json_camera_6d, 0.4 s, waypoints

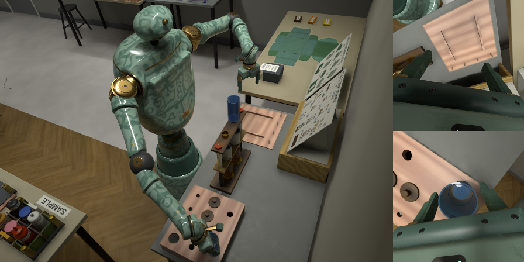R 65 443 1092, 43 54 72, 30 67 -68, 80. L 287 -252 1509, 11 69 72, 89 -40 24, 100. Base. Camera 1234, -11 -69 -72
{"right": {"position": [0.065, 0.443, 1.092], "rotation": [0.850, -0.511, -0.128, 0.298, 0.667, -0.683], "gripper": 0.080}, "left": {"position": [0.287, -0.252, 1.509], "rotation": [-0.449, -0.610, 0.653, 0.886, -0.397, 0.239], "gripper": 0.100}, "base": [0.000, 0.000, 0.000]}

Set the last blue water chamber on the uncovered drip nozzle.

{"right": {"position": [0.065, 0.443, 1.092], "rotation": [0.851, -0.510, -0.127, 0.297, 0.666, -0.684], "gripper": 0.050}, "left": {"position": [0.287, -0.252, 1.509], "rotation": [-0.449, -0.610, 0.653, 0.886, -0.397, 0.239], "gripper": 0.100}, "base": [0.000, 0.000, 0.000]}
